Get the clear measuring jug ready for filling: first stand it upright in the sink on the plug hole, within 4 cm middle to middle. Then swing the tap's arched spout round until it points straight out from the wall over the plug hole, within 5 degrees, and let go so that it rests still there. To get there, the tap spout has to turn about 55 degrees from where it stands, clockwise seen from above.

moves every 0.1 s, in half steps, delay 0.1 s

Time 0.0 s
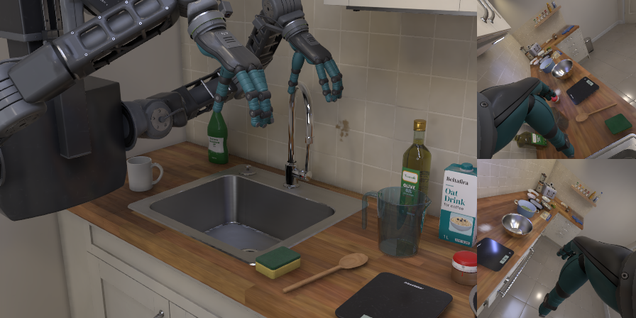C519 R498564488500600500570500428096t515488623i521606624m504606625r487607622e401556485 L539578582500600499430501572096t515512623i521394624m504394625r487393622e499586668

hold
B500500503
B500500510
B500500521
B500500532
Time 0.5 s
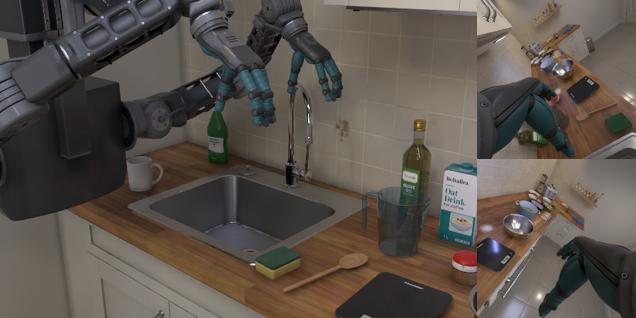C519 R499564489500600500571500429096t515488623i521606624m504606625r487607622e402556485 L539578584500600499430501571096t515512623i521394624m504394625r487393622e498586669

B500500543
B500500552
B500500561
B500500568
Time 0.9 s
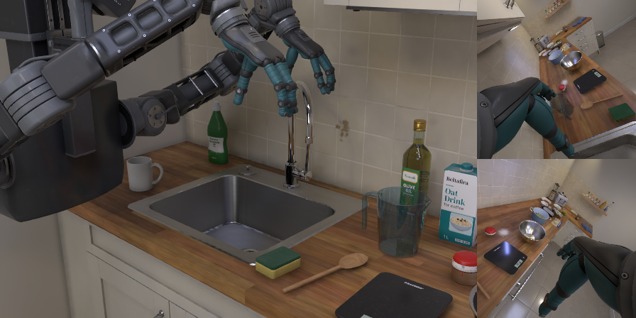C519 R510564505500600500579500439096t515488623i521606624m504606625r487607622e412556488 L537578604500600499421501561096t515512623i521394624m504394625r487393622e488586681

B500500575
B500500580
B500500583
B500500586
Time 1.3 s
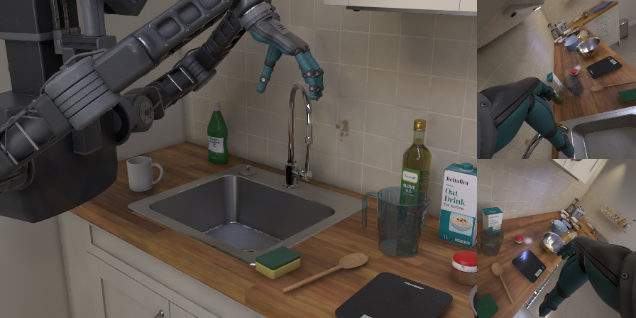C519 R523564532500600500590500457096t515488623i521606624m504606625r487607622e431556495 L529578635501600499410501543096t515512623i521394624m504394625r487393622e465586699

B500500587
B500500586
B500500584
B500500581
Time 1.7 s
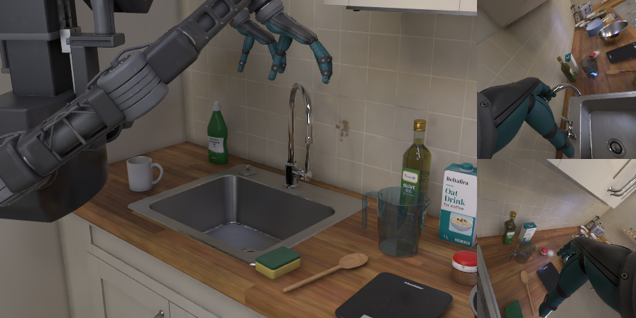C519 R530564562500600500597500477096t515488623i521606624m504606625r487607622e450556508 L514578664501600499403501523096t515512623i521394624m504394625r487393622e434586714

B500500576
B500500569
B500500562
B500500554
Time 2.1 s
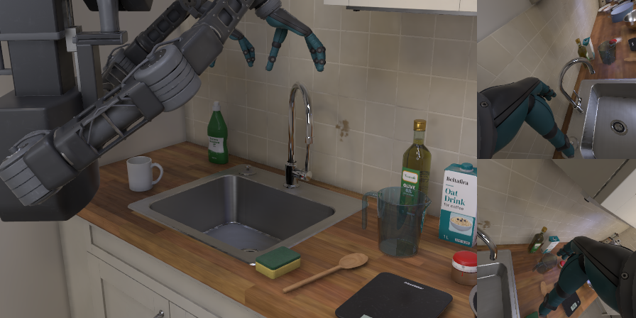C519 R530564593500600500600500499096t515488623i521606624m504606625r487607622e464556523 L493578689501600499400501502096t515512623i521394624m504394625r487393622e404586721

B500500545
B500500534
B500500523
B500500512
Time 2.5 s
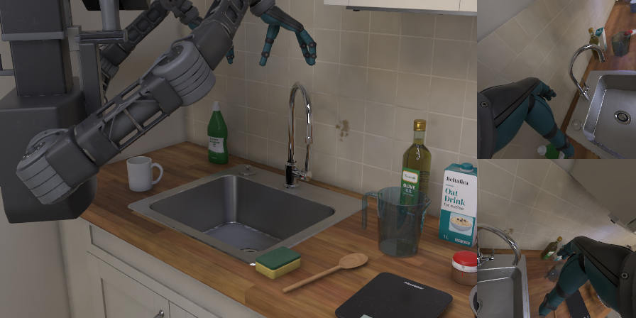C519 R527564613500600500599500513096t515488623i521606624m504606625r487607622e470556533 L476578703501600500401501488096t515512623i521394624m504394625r487393622e385586722

hold
hold
hold
E492500
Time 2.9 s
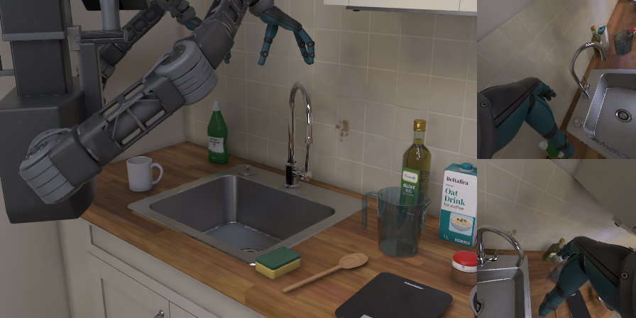C519 R526564615500600500599500514096t515488623i521606624m504606625r487607622e471556535 L475578704501600500401501487096t515512623i521394624m504394625r487393622e382586722

E471501
E439503
E405505
E374506
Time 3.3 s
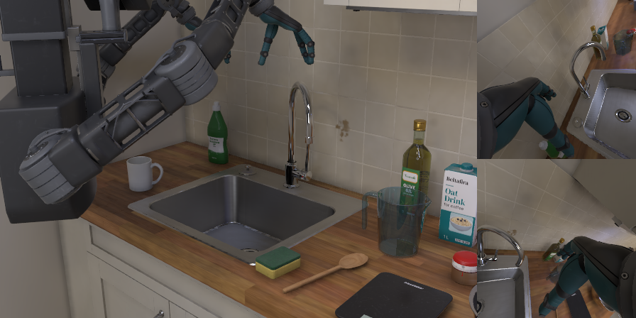C519 R526564615500600500599500514096t515488623i521606624m504606625r487607622e471556535 L475578704501600500401501487096t515512623i521394624m504394625r487393622e382586722

E353507
E342508
E344508
E357507
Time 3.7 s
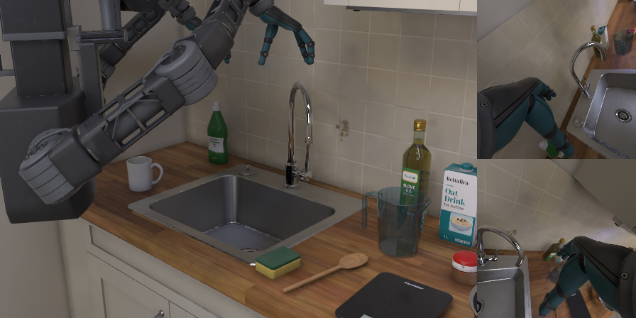C519 R526564615500600500599500514096t515488623i521606624m504606625r487607622e471556535 L475578704501600500401501487096t515512623i521394624m504394625r487393622e382586722

E380506
E413504
E449503
hold
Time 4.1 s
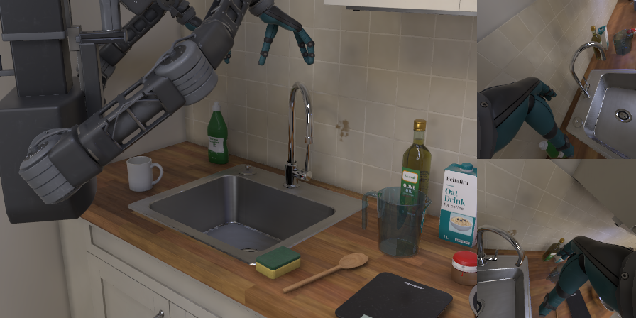C519 R526564615500600500599500514096t515488623i521606624m504606625r487607622e471556535 L475578704501600500401501487096t515512623i521394624m504394625r487393622e382586722

hold
hold
hold
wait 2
R508508493500498498500t500508501i500493501m500492500r500492500
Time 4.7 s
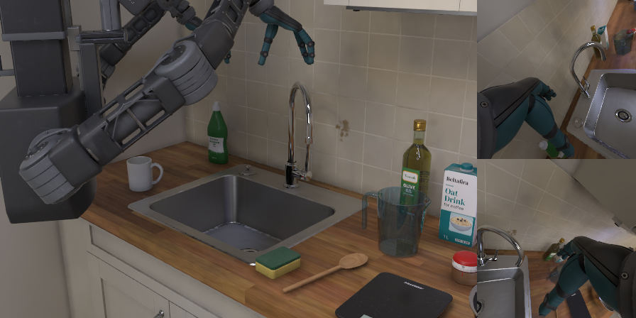C519 R526564615500600500599500514096t515488623i521606624m504606625r487607622e471556535 L475578704501600500401501487096t515512623i521394624m504394625r487393622e382586722

R517520485500496498500t500512501i500488501m500488500r500488500
R533540470501492496500t500513501i500486501m500488500r500488500
R545556461502488492500t500512500i500489500m500488500r500488500
R558570447500486490500t500512500i500489500m500488500r500488500
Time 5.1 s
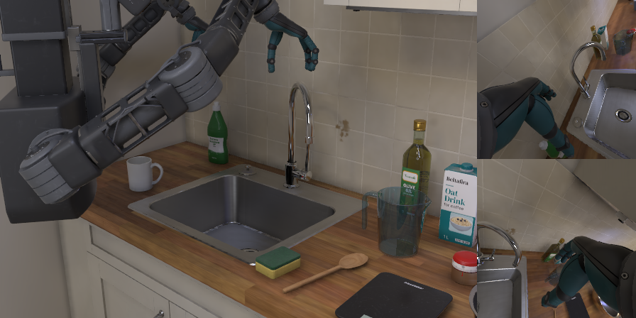C519 R531570611502600500598498518077t515501624i521592626m504594625r488594622e474559531 L475578704501600500401501487096t515512623i521394624m504394625r487393622e382586722

R563574444500486490500t500512500i500489500m500488500r500488500
R566578443502486490500t500512500i500489500m500488500r500488500
R564578442502484490500t500501500i500500499m500499500r500495500
R564578442502484490500t500509499i500495499m500498499r500495500
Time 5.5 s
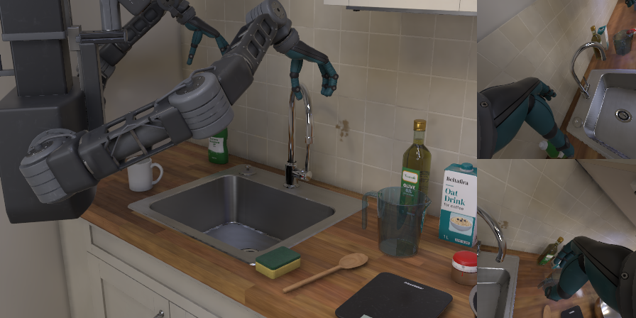C519 R544584600509600502596490527048t515515624i521578626m504579625r488579622e479568515 L475578704501600500401501487096t515512623i521394624m504394625r487393622e382586722

R566576443503484488500t500502500i500495500m500495500r500496500
R566578443503484488500t500503500i500496500m500495500
R566578443500484490500t500501500i500498500m500496500
R566578443500484490500t501511498i500494499
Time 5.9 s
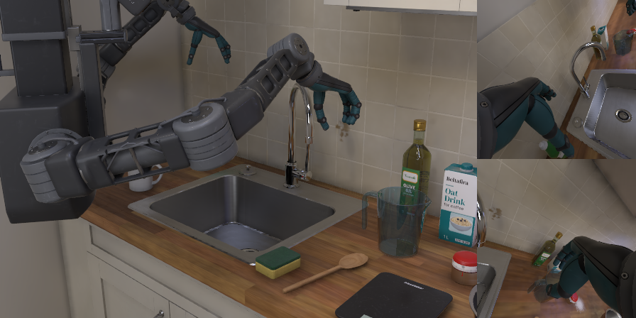C519 R555598590516599504592484537042t515518624i521575625m504575625r488575622e481579502 L475578704501600500401501487096t515512623i521394624m504394625r487393622e382586722

R565578445503484488500t500502500i500499500
R564582448503482486500t500508499i500496500m500497500
R565582455503482486500t499496501i500502501m500499500
R563580464502484490500
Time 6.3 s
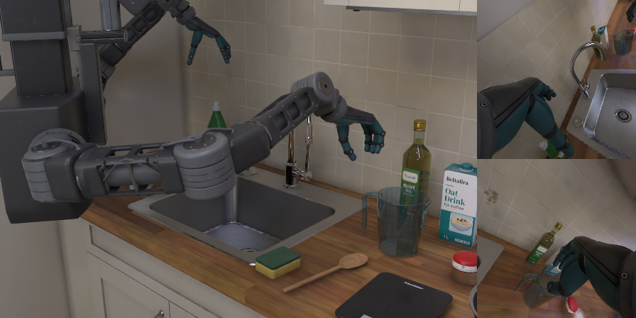C519 R569614579523597507585476547034t515524624i521572625m504574625r488574622e481590493 L475578704501600500401501487096t515512623i521394624m504394625r487393622e382586722

R557574473502488492500t500495501
R541556488501492494500i500501500
R527536498501496496500
R512516501
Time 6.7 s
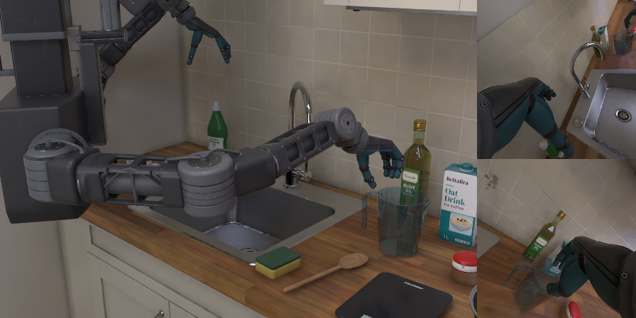C519 R581629573528595511578471555037t515521625i521573626m504573625r488574622e482599493 L475578704501600500401501487096t515512623i521394624m504394625r487393622e382586722

R504506499500500498500
hold
hold
hold
hold
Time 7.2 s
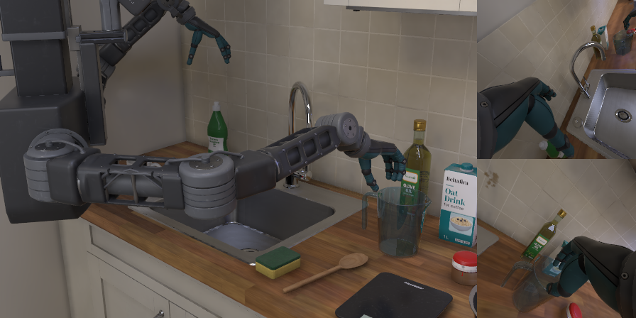C519 R582630574529595511578470555038t515520625i521573625m504573625r488574622e482600494 L475578704501600500401501487096t515512623i521394624m504394625r487393622e382586722

R500512500
R500524502
R500544502
R499552504
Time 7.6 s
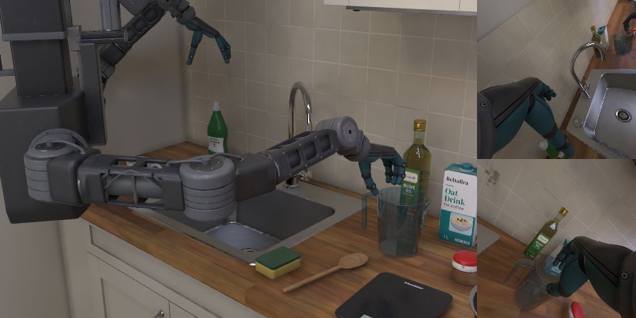C519 R582634574529595511578470555038t515520625i521573625m504573625r488574622e482601494 L475578704501600500401501487096t515512623i521394624m504394625r487393622e382586722

R499562504
R499560504t500505500i500495500m500496500r500495500
R500550502
R500534502t500502500i500499500m500500501
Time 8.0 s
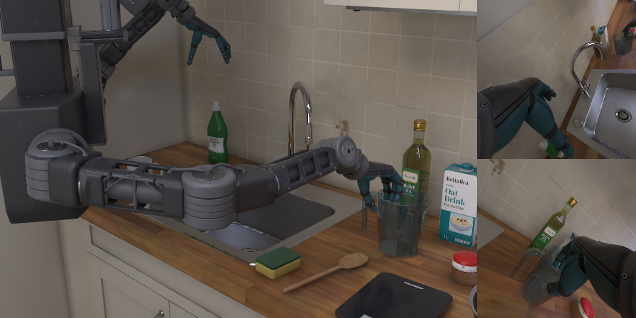C519 R581644574529595511578470555036t515521625i521572626m504572625r488573622e482606494 L475578704501600500401501487096t515512623i521394624m504394625r487393622e382586722

R500518502t500508498i500496499m500498499
Rt500501500i500499500m499500500
Rt500504499i500496499m500498499
Rt500501501i500497501m500496501r500495500
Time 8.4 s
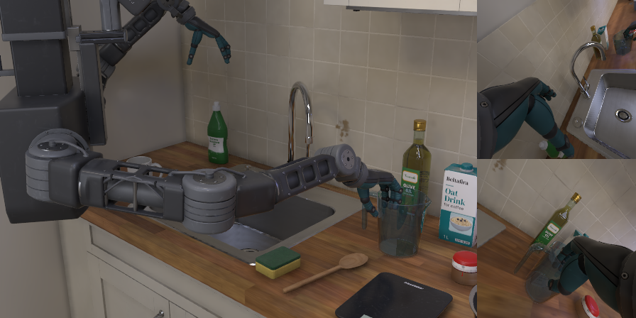C519 R581649575529595511578470555025t515528624i521568625m504570625r488569622e482608494 L475578704501600500401501487096t515512623i521394624m504394625r487393622e382586722

Rt500503500i500496500
Ri500496500m500496500r500495500
Rt500504500i500494500m500494500r500495500
Rr500495500
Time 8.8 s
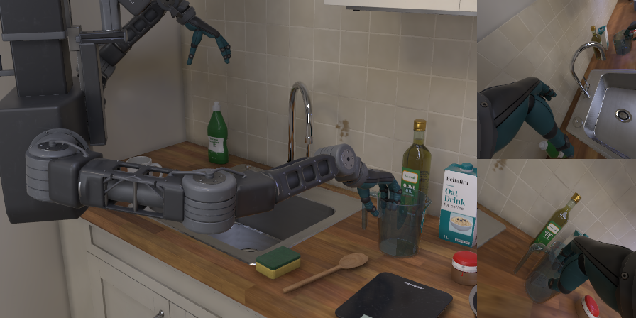C519 R581649575529595511578470555019t515530624i521563625m504565625r488564622e482608494 L475578704501600500401501487096t515512623i521394624m504394625r487393622e382586722

Rt500503500i500495500m500495500r500494500
Rt500504500i500494500m500494500r500494500
Ri500494500m500494500r500494500
Rt500504500i500499499m500494499r500494500
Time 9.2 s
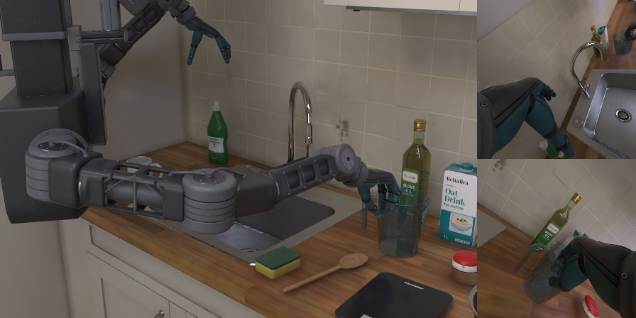C519 R581649575529595511578470555010t515534624i521558626m504559626r488557622e482608494 L475578704501600500401501487096t515512623i521394624m504394625r487393622e382586722

Rt500504500i500501499m500494499
Rt500504500
Rt500505498i500495499m500500499r500498499
Rt501515494i499489497m500498498r500496498
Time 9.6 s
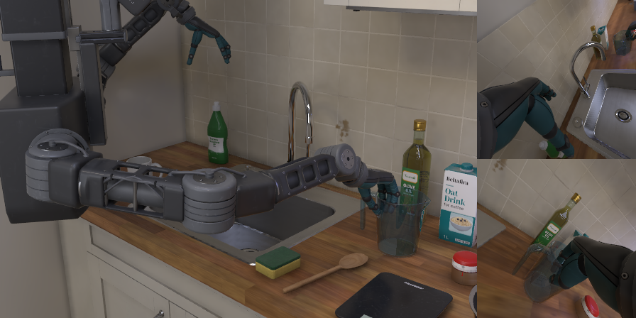C519 R581649575529595511578470555002t515537625i521557625m504552625r487553622e482607494 L475578704501600500401501487096t515512623i521394624m504394625r487393622e382586722

Rt503525489i499484494m501495497r501495498
R500498500t502523490i499486494
R500488500t501517493i499490496m500498499
R500476500
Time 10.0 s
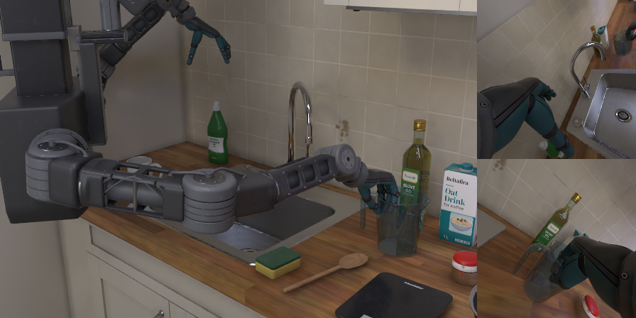C519 R581649575529595511578470555000t516539624i521554625m505551624r488552622e482607494 L475578704501600500401501487096t515512623i521394624m504394625r487393622e382586722

R502454498
R502440498
R502444500t501519492i500488495m501497499
R500462500t501522490i500486494m501496498
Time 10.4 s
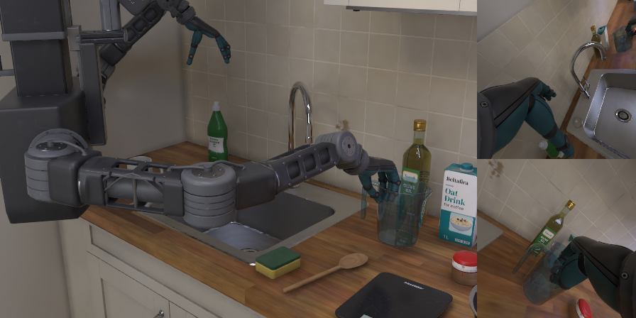C519 R582639574529595511578470555000t516539624i520554625m504551624r488551622e482604494 L475578704501600500401501487096t515512623i521394624m504394625r487393622e382586722

R500482500t502524489i499485493r500495498
hold
R500498500
Rm500496497
